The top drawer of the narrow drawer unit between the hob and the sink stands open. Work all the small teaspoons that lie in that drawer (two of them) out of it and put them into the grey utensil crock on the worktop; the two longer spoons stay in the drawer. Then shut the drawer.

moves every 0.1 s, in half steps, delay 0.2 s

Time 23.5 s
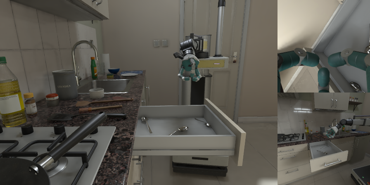C515 R561540455487562423499578563016t500484632i514508632m486508632e579502525

Rt500507506i494496501m488507506
Rt500510502i494496501m487508506
Rt500508501i493497501m487508505
Rt500505500i493497500m486508504
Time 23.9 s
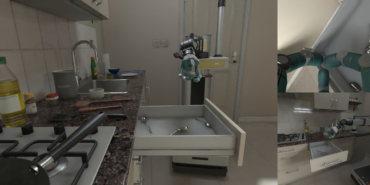C515 R561540455487562423499578563012t500492639i507504634m477513638e579502525

Rt500503500i494496500m486508503
Ri494495500m486508502
Ri496496501m485508501
Rt500502499i497497501m485508500
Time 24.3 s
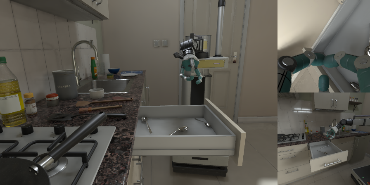C515 R561540455487562423499578563022t500494641i505504638m462522643e579502525

Rt500501501i499498502m485509499
Rt500499503i500498502m485509498
Rt500497504i500499503m485509497
Ri501500503m485509496
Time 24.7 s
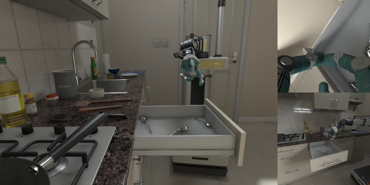C515 R561540455487562423499578563036t500492644i505504642m445532643e579502525

R500506500t500499501i502501503m487507496e499508502
R500516500i502501503m490506497e499518502
R500528500i502501502m493504498e499528502
R500536500m495503499e500536500
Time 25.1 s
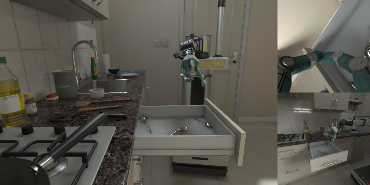C515 R561541455487562423498578563051t500490647i507505645m429541639e579503525

R500546500m495503499e499540497
R500554500m495503499e499544494
R500556500m495503499e499544494
R500552500m495503499e498544499
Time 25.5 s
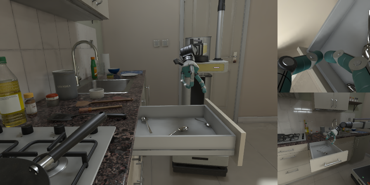C515 R561551455487563423499577563057t500490647i508505646m423544638e579512525

R500550500m495503498e498544499
R500548500m495503498e500544500
R500552500m495503498e498544499
R500552500m495503498e498544499
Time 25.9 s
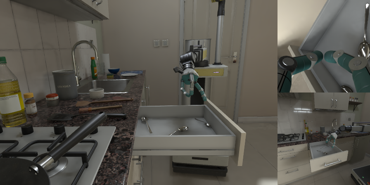C515 R561561455487563424499577564061t500490647i508505646m417548636e579522525

R500550500m495503497e500544500
R500550500m495503497e500544500
R500548500m495503497e500544500
R500550500m496503497e500544500
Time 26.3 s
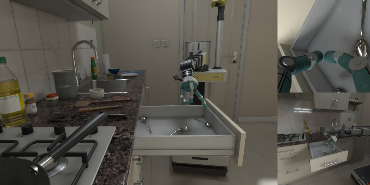C515 R561571455487563424499577564066t500490647i508505646m411552633e579532525

R500548500m495503496e500544500
R500548500m495503496e500544500
R500550500e498544499
R500550500m498501498e498544499
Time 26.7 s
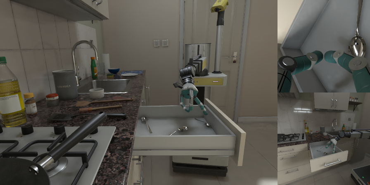C515 R561581455487563423499577564071t500490647i508505646m404556628e579542525

R500542500e501544503
R500532500e501538506
R499518502e500522504
hold
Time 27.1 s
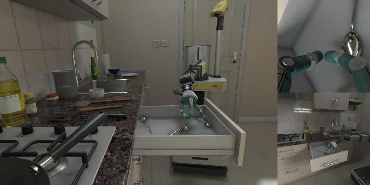C515 R561590455487562423499578563072t500490647i508505646m403556627e579552525

hold
hold
hold
R501500498
R503502495
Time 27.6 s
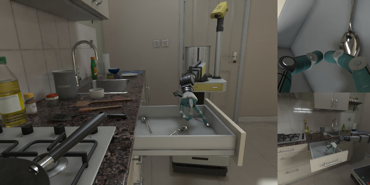C515 R561590455487562423498578563073t500490647i508505646m402557627e579552526

R506504494502500501500
R506506494503500499500
R506506494503500499500
R506506494503500499500
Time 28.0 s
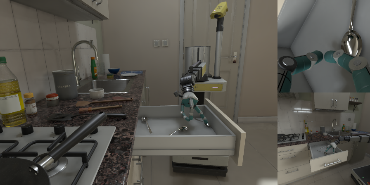C515 R562591454487563423498577564073t500490647i508505646m402557627e580552524

R506506494504500500500
R503508495504500500500
R499510497506500499500
R498510499506500499500
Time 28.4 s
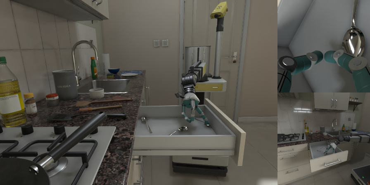C515 R563593452487565425498575566073t500490647i508505646m402557627e581552522

R499510497506500499500
R499510497506500499500
R499510497506500499500
R499510497506500499500
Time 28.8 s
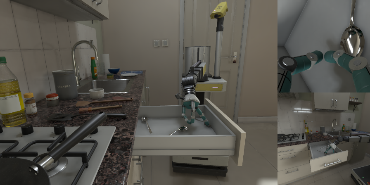C515 R563595452488569429499572570073t500490647i508505646m402557627e580552519

R499510497506500499500
R499510497507500500500
R500496500497500501500
R500492500m502504500
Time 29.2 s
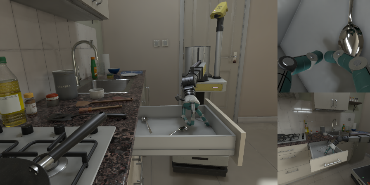C515 R563597452489573432501568573073t500490647i508505646m401555626e579552517

Rm503505500
hold
Rm503503501
Rm503501501
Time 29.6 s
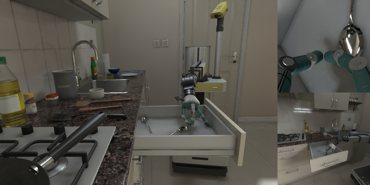C515 R563596452489571430501570571073t500490647i508505646m403558626e579552518

R499500497501496503500m502499502
R498500492501488503500m502497502
R497500486501480503500m500496501
R498498480498474503500m499497500
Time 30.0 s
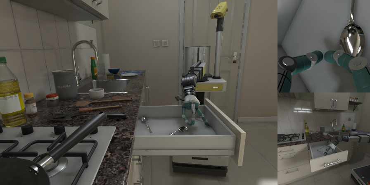C515 R563596451492571430498570572072t500490647i508505646m403556627e578552517

R501498477498470503500m497501498
R502498478499468502500m497504496
R504498479499466502500m498506496
R505498482499466502500m500507496
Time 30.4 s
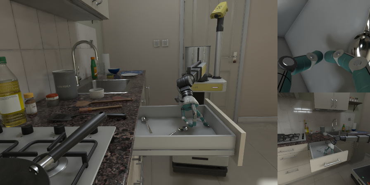C515 R564596447506571430482570569072t500490647i508505646m401554627e571552513

R508498484500468500500m501507497
R510498485500468500500m502507498
R509498487499466502500m501506498
R509498489498466503500m500504498
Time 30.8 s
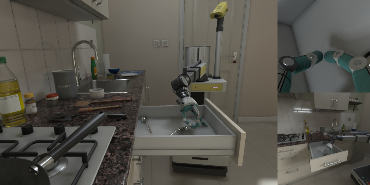C515 R566596443523571433467570563073t500490647i508505646m403558626e563552507

R513498491498468503500m501500500
R514498492499468502500m502496503
R516498494497466501500m502494504
R518498495496466502500m502494503
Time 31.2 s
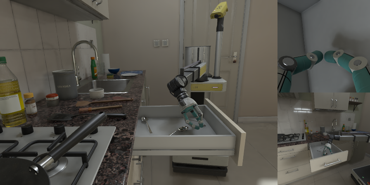C515 R569596441538571441452570553073t500490647i508505646m403557627e557552500

R519498496496468502500m500497501
R518498497499472502500m499501499
R516500501500476500500m498506496
R512500503500482500500m500509496
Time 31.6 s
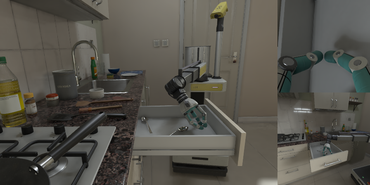C515 R573596441550571450441570540070t500490647i508505646m404552629e554552494

R506496502497488498500m501510496
R501488503494496494500m501510496
R495482504491498492500m500509496
R495476504490500489500m497504496
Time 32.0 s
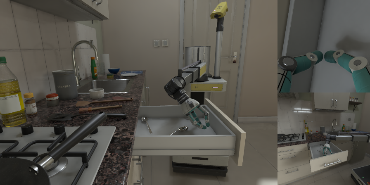C515 R575595441556569454439572533072t500490647i508505646m405560627e552552492

R493474503489500488500m497497499
R492474505489500488500m498493502
R495480504492500490500
R499490502
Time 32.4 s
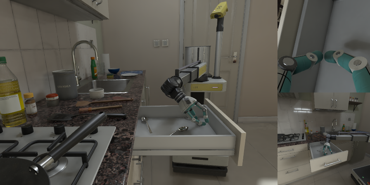C515 R574589442562560449445579527074t500490647i508505646m402560625e548552496

Rm501498501
R500498500m501499501
hold
R499498494498506499500t500477499i512507486m529483519
R496494488497518498500t500473492m532481519
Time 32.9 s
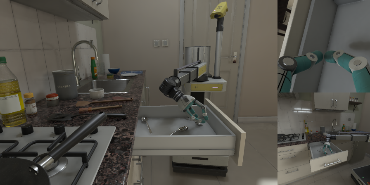C515 R574588442563558448447581526072t500490647i508505646m403556627e547552496

R493488481496534495500t500480488m531482516
R486484477494548494500t500494487m519489505
R479484477493556493500t500504492m513493501
R473484483493558493500t500506497m511493501
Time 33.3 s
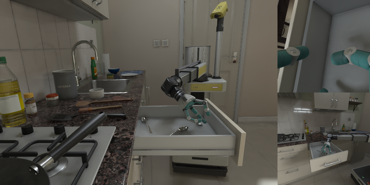C515 R572586438551554433457583535070t500467636i519511633m436537646e553552501

R467486493492560497500m510494500
R465488504492560502500m510494500
R466490512492556512500m510494500
R469494518494552525500t500501500m510494500
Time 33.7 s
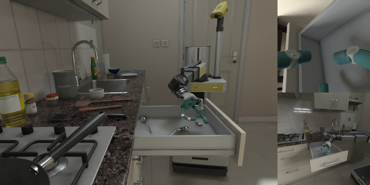C515 R564582436518549415477587545058t500473633i520512633m449530646e564552511

R477494521500540538500t500502500m511494500
R490498520506526546500m511494496
R498502515514516552500t500502500m510494492
R497504512521510553500t500502500m510494489
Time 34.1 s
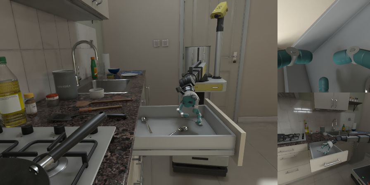C515 R558581440480547414470581551047t500474633i520512633m461523646e580552516

R492506512528508553500m509495490
R487508513531508553500m509495493
R480502516533510549500m509495497
R474496519534514548500t500503499i497498499m500500502
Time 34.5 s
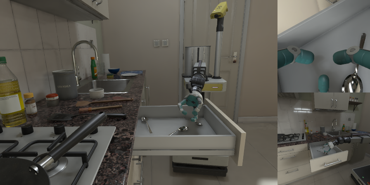C515 R556582443456549425447553566037t500476633i520512633m473516634e591552513

R469490523535520546500t500500499i500499500m501499499
R466482528533526545500t500500499i501500500m503498499
R467474536529532540500t500499500i501501500
R469472544528538534500
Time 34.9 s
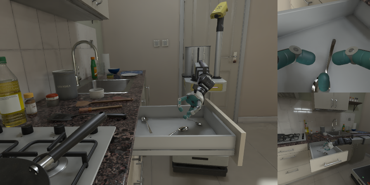C515 R549580448430546445445515582033t500477632i520511632m477513633e598552506

R476478553527546524500t500500501
R487490565523552512500
R500510571518552497500
R515532569513548483500
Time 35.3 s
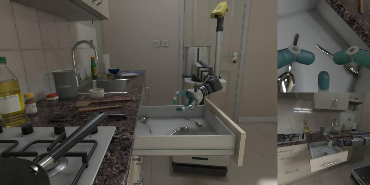C515 R544576461410539480474490596031t500477633i520512632m480511633e604552498

R528548560512544474500
R535556553510536466500
R541560543509530463500
R546556536508526462500
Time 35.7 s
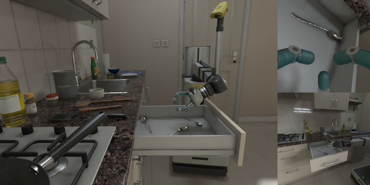C515 R549585475417554512503482598031t500477633i520512632m480511633e605552493

R547550530506520464500
R544542523504516467500
R539534517504512472500
R535528513503510476500
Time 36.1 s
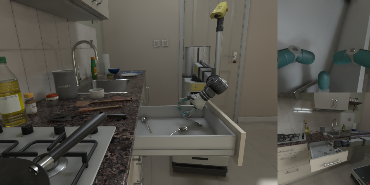C515 R559597483436572527513475596031t500477633i520512632m480511633e603552491

R530520509501508479500
R522514507500504486500
R514510504501502491500
hold
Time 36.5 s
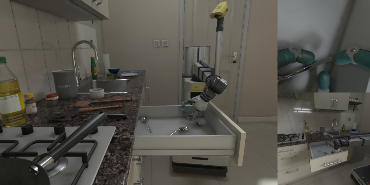C515 R566601485449580531514472595031t500477633i520512632m480511633e602552491

hold
hold
hold
R499504497499500497500
R498506496497500493500
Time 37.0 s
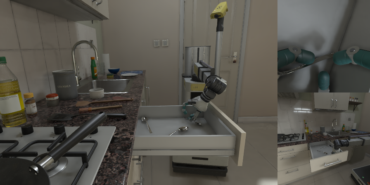C515 R567602485451581532514471595031t500477633i520512632m480511633e602552490

R498508496495500492500
R498510499495500492500
R498512499495500492500
R498512499494500491500
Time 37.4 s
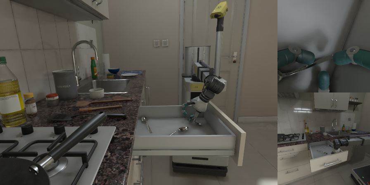C515 R567604485455584530513473595031t500477633i520512632m480511633e599552491

R500510500493500493500
R499506502494500494500
R500506500496500495500
R500506500497500493500
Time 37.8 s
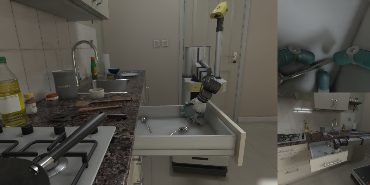C515 R567606484460588526511476596031t500477633i520512632m480511633e597552493

R500500500500500500500
hold
Rt500499501
hold
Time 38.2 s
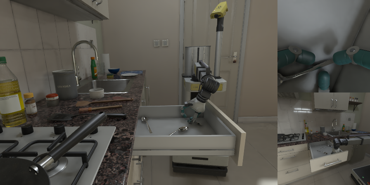C515 R567607484461588526511477597030t500477632i520512632m480511632e596552493

hold
Rt500499500
Rt500500501
Rt500504500i497498500m504498500
Rt500505500i496498500
R500502500498500499500t500505500i496498500m504498500
R500502500499500497500t500504500i496497500m504497500
R500502500499500497500t500503500i496497500m504497500
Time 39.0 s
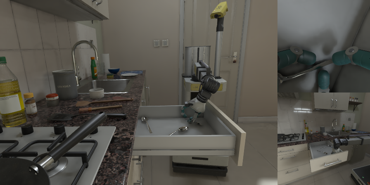C515 R567607484461588526511477597024t500481633i517510632m483510633e596552494

R500502500t500504500i496497500m504497500
R499502502498500499500t500504500i496498500m504498500
Rt500504500i496498500m505498500
R500502500498500499500t500499500i496498500m502499500
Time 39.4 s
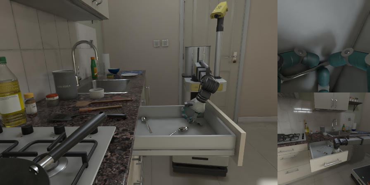C515 R567607484462589525511478597014t500485633i513507632m487507633e596552494

Ri496498500m499500500
Ri496498500
Ri496498500
Rt500501500i499499499m501499499
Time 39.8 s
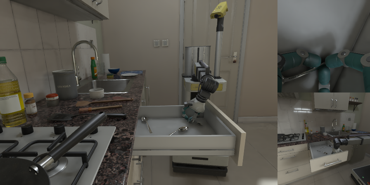C515 R567607484463590524511479597009t500486632i509505632m489507632e596552494

Rt500503499i497498497m504497498
Rm505497497
hold
Rt500503498i498499499m505497497
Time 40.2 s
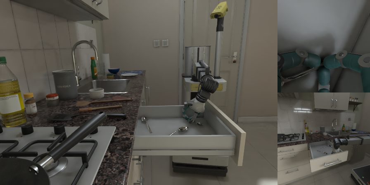C515 R567607484463590524511479597007t500487632i507504631m489507632e596552494

R500496500
R500488500t500503498m503496498e498488499
R500476500t500503499e498476499
R500464500i498499499e498464499
